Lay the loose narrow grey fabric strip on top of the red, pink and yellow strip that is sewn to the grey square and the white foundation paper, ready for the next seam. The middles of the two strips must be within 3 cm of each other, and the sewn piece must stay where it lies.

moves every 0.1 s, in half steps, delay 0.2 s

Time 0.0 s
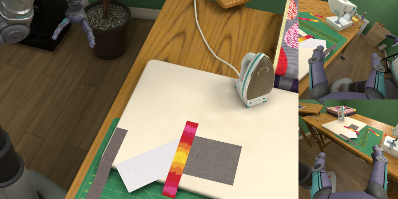C550 R375691386591535522531479407083t500450596i508549597m492549597e283665385 L450686455498532405406466490083t500550596i508451597m492451597e440629464

hold
L503504496504500498500t500496500i500504500m500504500
L505514493510502493500t500493500i500507500m500507500
L510524485517504489500t500490500i500510500m500510500
L517532480521506484500t500489500i500510500m500510500
L518538475526508482500t500491500i500511500m500511500
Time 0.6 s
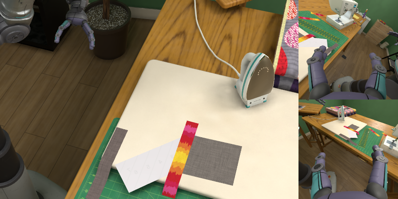C550 R375691386591535522531479407083t500450596i508549597m492549597e283665385 L451688454499536407405470490077t500545596i508456597m492456597e440629463

L521544471530508480500t500493500i500511500m500511500e508514446
L522546468529506478500t500495500i500511500m500511500e507516440
L524546467529506478500t500495500i500504500m500504500
L524546467532508479500t500494500i500504500m500504500
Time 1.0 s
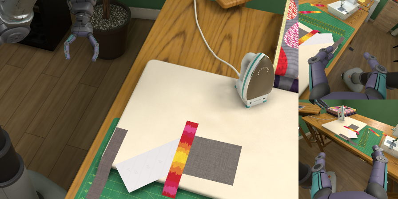C550 R375691386591535522531479407083t500450596i508549597m492549597e283665385 L455697449500554416402485491054t500534596i508469597m492469597e441630455

L522546468532508479500t500499500i500501500m500501500
L522546468529506478500t500491499i500512498m500512498
L522546468529506478500t500502500i500502500m500502500
L522546468532508479500t500499500e485530438
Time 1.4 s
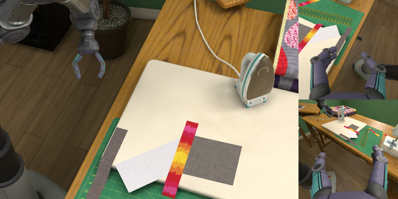C550 R375691386591535522531479407083t500450596i508549597m492549597e283665385 L460708442506571429400503495045t500530596i508474597m492474597e440633443

L522546468532508479500t500493499i500501500m500501500e482534435
L520546469529508478500t500497500i500498500m500498500e479536439
L519546472529508478500i500498500m500498500
L518544475529506478500t500502500
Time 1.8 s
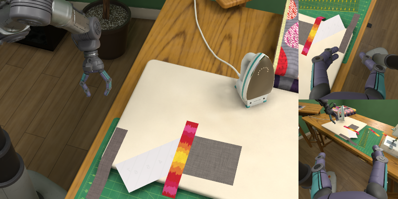C550 R375691386591535522531479407083t500450596i508549597m492549597e283664385 L465718435515583446402519503036t500524596i508478597m492478597e438639431

L517544477529506478500
L515544481532508479500
L513544482532508479500
L512540485528506481500
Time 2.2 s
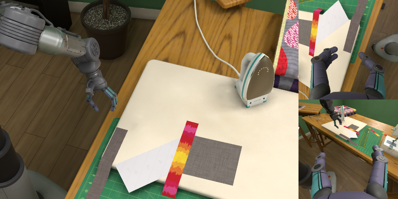C550 R375691386591535522531479407083t500450596i508549597m492549597e283665385 L469728430526590464407533514039t500525596i508475597m492475597e432648419

L510534488525506483500e473538474
L508528494519506485500e482524482
L505520497514504488500e487516489
L502512499510502493500e493508495
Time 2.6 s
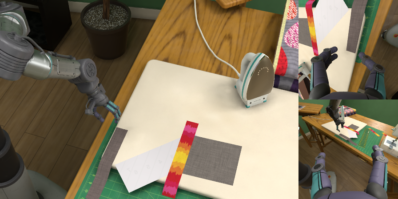C550 R375691386591535522531479407083t500450596i508549597m492549597e283665385 L472736427538591481413542526039t500526596i508475597m492475597e425658411

L500504500
hold
hold
Lt500505500i500507500m500507500
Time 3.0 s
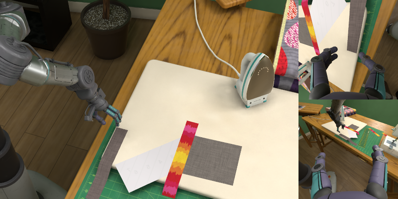C550 R375691386591535522531479407083t500450596i508549597m492549597e283665385 L472738427541590486415544530039t500526596i508475597m492475597e423660410

Li500519500m500519500
Li500519499m500519499
Li500515499m500515499
hold
hold
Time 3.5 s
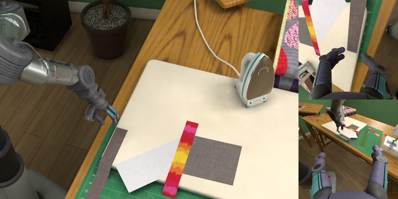C550 R375691386591535522531479407083t500450596i508549597m492549597e283665385 L472738427541590486415544529028t500530596i508491597m492491597e423660410

hold
hold
hold
L505512504
L511526508501500502500
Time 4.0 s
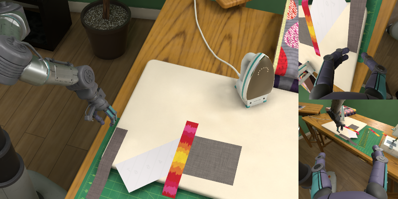C550 R375691386591535522531479407083t500450596i508549597m492549597e283665385 L472738427541590486415544529023t500530596i508496596m492496596e423660410

L517542511502500508500
L521552514505500513500
L519552510507500517500
L514546506506500515500
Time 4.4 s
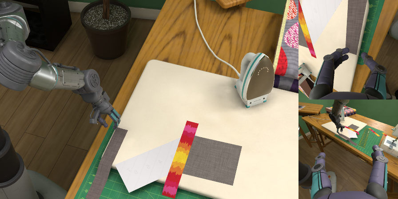C550 R375691386591535522531479407083t500450596i508549597m492549597e283665385 L475745429538592487413540530023t500530596i508496596m492496596e428664410

L506534503503500510500
L503522501
L500512500
L500510500
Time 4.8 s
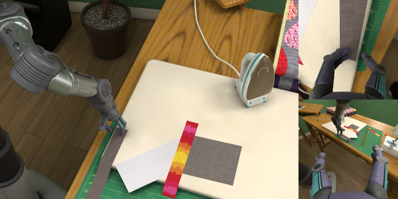C550 R375691386591535522531479407083t500450596i508549597m492549597e283665385 L477754430529595490410531531023t500530596i508496596m492496596e436670412

hold
hold
Lm500499501
hold
hold
L500506500
L500504500
L500504500
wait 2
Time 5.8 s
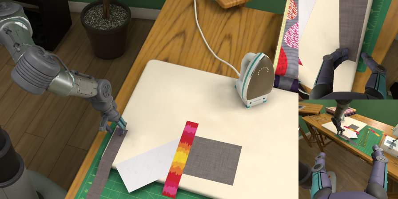C550 R375691386591535522531479407083t500450596i508549597m492549597e283665385 L477754430530595490410531531023t500530596i508496595m492496595e436671412

L496504502
L493504504498500496500
L487504505496500488500
L482506505494500480500
L482506505493500479500i500503499m500503499
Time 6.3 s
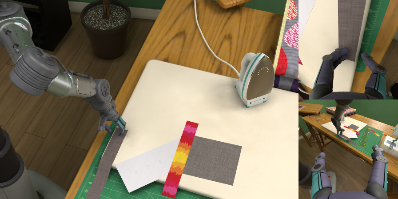C550 R375691386591535522531479407083t500450596i508549597m492549597e283665385 L476754431532594489411534531025t500530596i508494597m492494597e436671412

L483504507494502480500
L487504505494502485500
L491502505496500488500
L495502503498500492500
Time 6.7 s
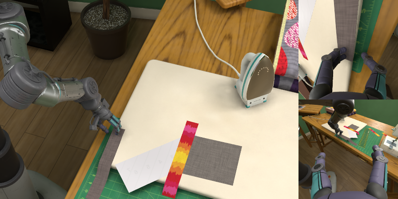C550 R375691386591535522531479407083t500450596i508549597m492549597e283665385 L474754431544589485416546529027t500530596i508491598m492492597e428678408

hold
hold
hold
Lt500487500i500505498m500505498
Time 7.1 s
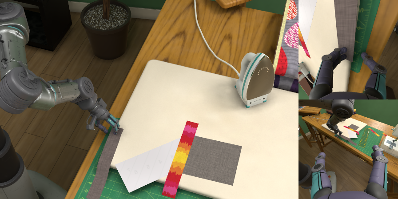C550 R375691386591535522531479407083t500450596i508549597m492549597e283665385 L473754432549585483419552528027t500530596i508492597m492493597e425681407

Lt500474499
Lt500477499
hold
hold
Lt500493499
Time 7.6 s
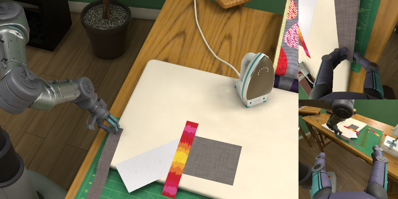C550 R375691386591535522531479407083t500450596i508549597m492549597e283665385 L473754432549585483419552528006t500511596i508493597m492493597e425681407

Lt500491498
Lt500489496
Lt500488495
Lt500488493
Lt500488492
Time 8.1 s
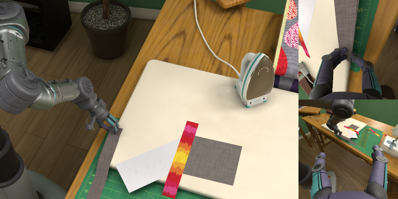C550 R375691386591535522531479407083t500450596i508549597m492549597e283665385 L472754432549586483419552528002t500506597i508493597m492493597e425681407

Lt500488491
Lt500490491
L503496496t500495494
L502482490t500497497
L500464482t500500501
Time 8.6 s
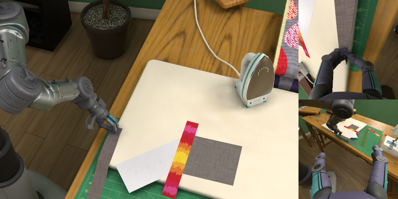C550 R375691386591535522531479407083t500450596i508549597m492549597e283665385 L472754432549586483419552528000t500502593i508493597m492493597e425681407

L492444472t500504505m500502499e479432500
L487430462t500505504e474406507
L482420448t500504503e468386521
L479414439e460380535
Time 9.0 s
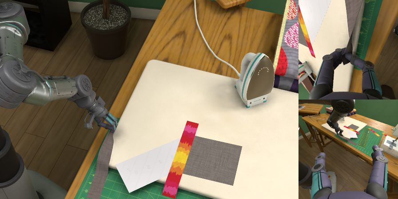C550 R375691386591535522531479407083t500450596i508549597m492549597e283665385 L472748428549586483419552528000t500500592i508495596m492496596e422673406

L477412435498500496500e451392544
L477410435496500493500
L475410436495500491500
L479410434496500488500
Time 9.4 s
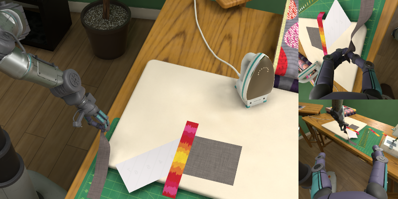C550 R375691386591535522531479407083t500450596i508549597m492549597e283665385 L468732418549585483419552528000t500504595i508496596m492496596e414650413

L485412433495500487500
L496416437494498485500
L513424443493498483500
L533436451494500480500e516486514
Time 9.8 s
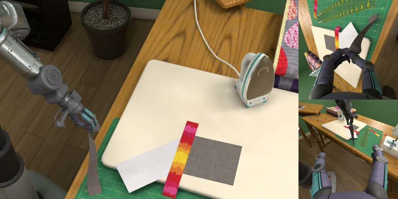C550 R375691386591535522531479407083t500450596i508549597m492549597e283665385 L463711402556580480424560527000t500504595i508496596m492496595e405635425

L552452457494500480500e528500497
L570470461493500479500e531518477
L586486466493500479500e533536460
L597496469492500481500e538548453
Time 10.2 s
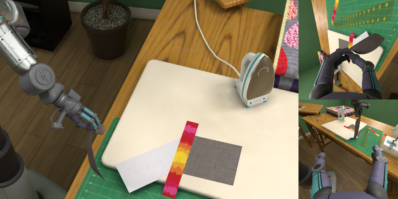C550 R375691386591535522531479407083t500450596i508549597m492549597e283664385 L468698392566572477432569524000t500504595i508496596m492497595e408631428

L602502471493500483500e546554453
L599506473495502482500e550560458
L587514477495500482500
L573522480494500485500
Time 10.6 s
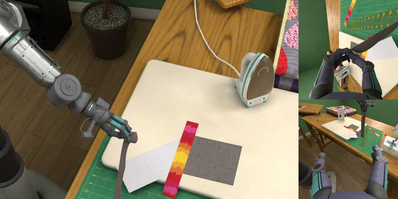C550 R375691386591535522531479407083t500450596i508549597m492549597e283665385 L489695384576560474443580519000t500504595i508496596m492497595e416640420

L560526484494500489500
L545526487497500490500
L529520491498500492500
L515514494
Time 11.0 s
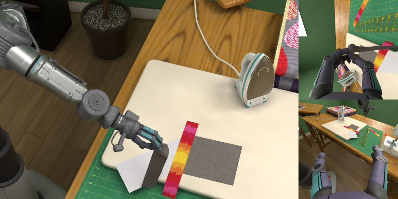C550 R375691386591535522531479407083t500450596i508549597m492549597e283665385 L506700380582550472452586516000t500504595i508496596m492497595e425654413

L506506499
L503502501
hold
hold
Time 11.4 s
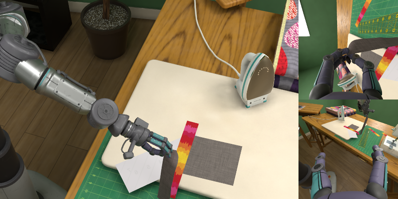C550 R375691386591535522531479407083t500450596i508549597m492549597e283665385 L510703378583547472455588515000t500504595i508496596m492497595e428660411

hold
hold
hold
hold
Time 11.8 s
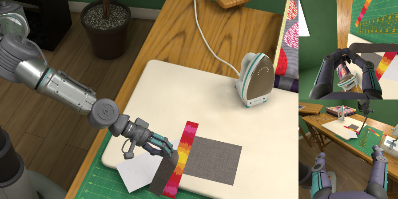C550 R375691386591535522531479407083t500450596i508549597m492549597e283665385 L510703378583547472455588516000t500504595i508496596m492497595e428660411

L508502498
L515504494
L520504494
L520504494
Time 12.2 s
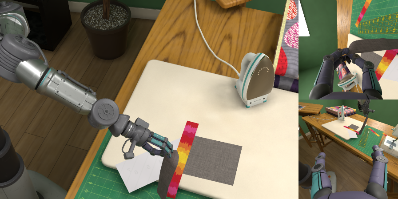C550 R375691386591535522531479407083t500450596i508549597m492549597e283665385 L511703378583547471455588516000t500504595i508496596m492497595e429660411

L520504494
L520504494
L520504494
L518506495
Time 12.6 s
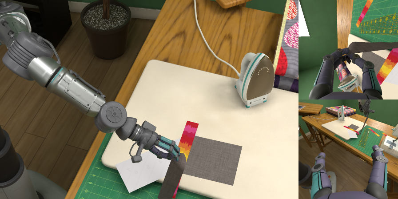C550 R375691386591535522531479407083t500450596i508549597m492549597e283665385 L515704377583547472455588515000t500504595i508496596m492497595e435661414

L512516501501500502500
L505530509501500506500
L503544523503500510500
L505556540504500512500
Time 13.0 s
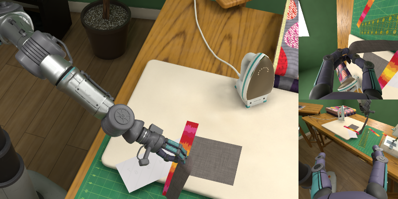C550 R375691386591535522531479407083t500450596i508549597m492549597e283665385 L518706376583548472455588516000t500504595i508496596m492497595e440663416

L507560557504500512500
L507558569504500512500
L507554573504500512500
L510550574503500510500e502540495
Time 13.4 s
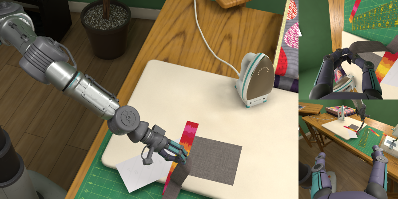C550 R375691386591535522531479407083t500450596i508549597m492549597e283665385 L519717384579555473448584518000t500504595i508496596m492497595e441667415

L511550578503500510500e511536503
L511550578503500510500e516532510
L511550578503500510500e526530516
L513550577504500507500
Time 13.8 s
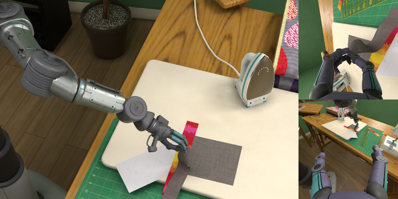C550 R375691386591535522531479407083t500450596i508549597m492549597e283665385 L521729399575561474442579520000t500504595i508496596m492497595e440676414

L514548578504500507500
L513546577503500510500
L515542571503500510500
L516536564502500508500
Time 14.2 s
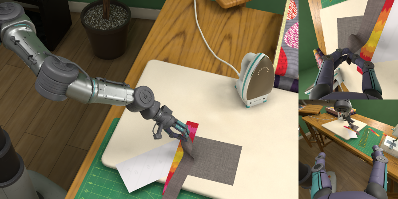C550 R375691386591535522531479407083t500450596i508549597m492549597e283665385 L524738414571566476438575522000t500504595i508496596m492497595e446683418

L514528552
L510520540501500502500
L508512528
L505506518
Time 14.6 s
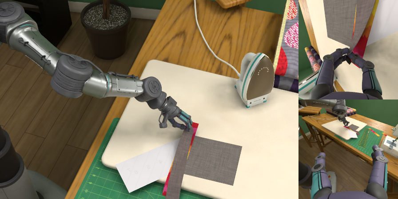C550 R375691386591535522531479407083t500450596i508549597m492549597e283665385 L527747428567570477433571523000t500504595i508496596m492497595e453688425

L503504510
hold
hold
hold
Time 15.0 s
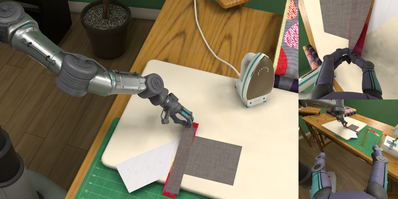C550 R375691386591535522531479407083t500450596i508549597m492549597e283665385 L528749434567571477433571523000t500504595i508496596m492497595e455690428

Lt500504501i500487501m500487501
Li500479502m500479502
Li500476502m500475502
Li500477500m500477500
hold
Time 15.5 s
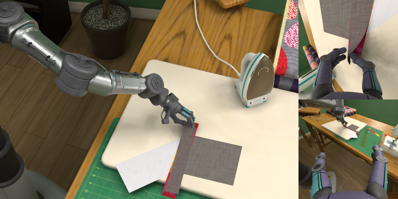C550 R375691386591535522531479407083t500450596i508549597m492549597e283665385 L528749434567571477433571523008t500507596i508487597m492487597e455690428

Lm500491499
hold
hold
Li500499500
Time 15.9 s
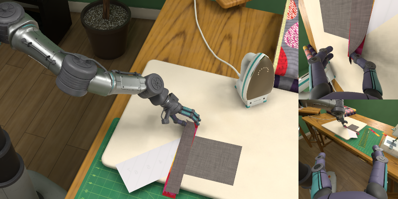C550 R375691386591535522531479407083t500450596i508549597m492549597e283665385 L528749434567571477433571523031t500508596i508466597m492466597e455690428

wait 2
L501498506
L500498513
L500496522
L498492530
L492480536
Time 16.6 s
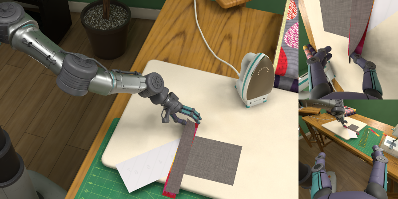C550 R375691386591535522531479407083t500450596i508549597m492549597e283665385 L529749435567571477433571523033t500508596i508464597m492464597e455690428

L483470536
L472456533
L466444529
L463438524
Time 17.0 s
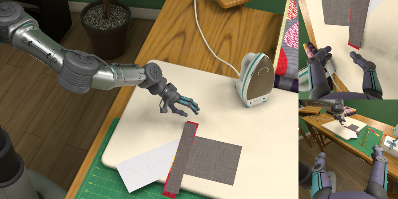C550 R375691386591535522531479407083t500450596i508549597m492549597e283665385 L527746441567571477433571523033t500508596i508464597m492464597e456688428

L463438520
L469448514
L478462509
L489480506
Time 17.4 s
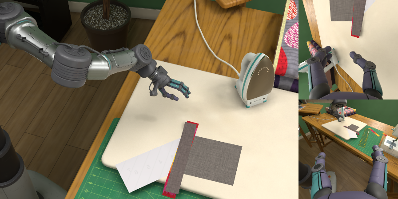C550 R375691386591535522531479407083t500450596i508549597m492549597e283665385 L519733447567571477433571523033t500508596i508464597m492464597e453678424

hold
hold
L500500500
hold
